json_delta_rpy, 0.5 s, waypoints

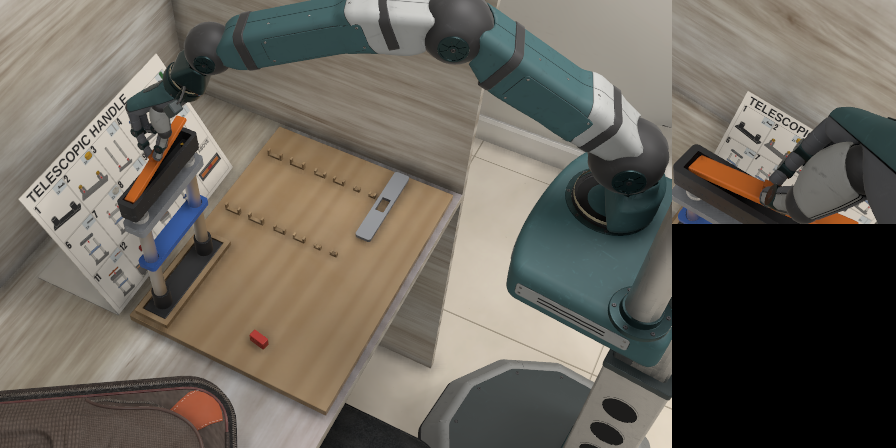R 713 330 381, -11 23 -97, 99 8 -10, 0, tips 17 38 124, 17 56 126, 6 45 62. Base. Camera -82 989 1456, 34 -51 -79, -83 -56 1

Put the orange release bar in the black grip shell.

{"arm": {"position": {"x": -0.4, "y": 1.1, "z": -4.0}, "thumb": {"thumb_x": 1.6, "thumb_y": 10.0, "thumb_z": -3.1}, "index": {"index_x": 0.3, "index_y": -9.0, "index_z": -3.5}, "middle": {"middle_x": 0.0, "middle_y": 0.0, "middle_z": -0.1}}, "base": {"forward": -0.1, "left": 0.0, "turn_left": 0.0}}
